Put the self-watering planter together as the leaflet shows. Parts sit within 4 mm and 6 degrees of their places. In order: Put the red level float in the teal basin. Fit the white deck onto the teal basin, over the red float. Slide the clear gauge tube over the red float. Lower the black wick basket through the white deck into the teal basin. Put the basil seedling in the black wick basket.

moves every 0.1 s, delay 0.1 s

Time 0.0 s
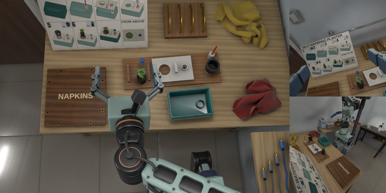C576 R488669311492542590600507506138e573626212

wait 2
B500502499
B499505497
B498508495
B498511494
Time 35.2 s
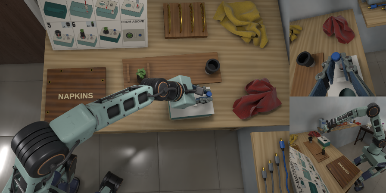C576 R557735310570571512516500401018e446642257

R500508500
R499505501
R500502500
hold
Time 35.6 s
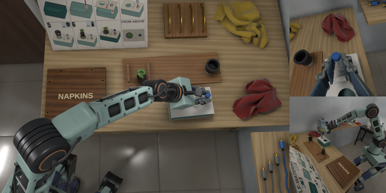C576 R557739310570571512516500401018e446644259

hold
hold
R501500499
hold
hold
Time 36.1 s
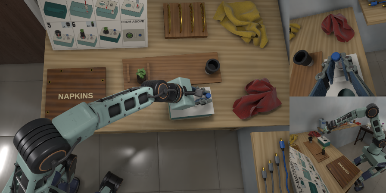C576 R557738309570571511516500401018e446644258

hold
R500501500
R500504500
R500505500
R500506500
R500507500
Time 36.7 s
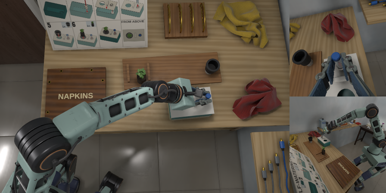C576 R557739309570571512516500401018e446644259

R500500500
hold
hold
hold
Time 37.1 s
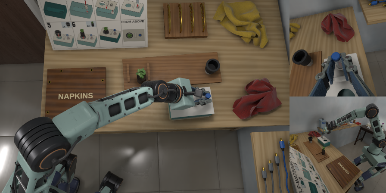C576 R557740309570571511516500401018e446644259

hold
R500500500
hold
R499499500
R499498501
R500500501
R500503500
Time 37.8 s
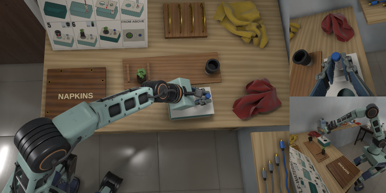C576 R557739309570571512516500401018e446644259

R500505500
R500506500
R500501500500500500500
hold
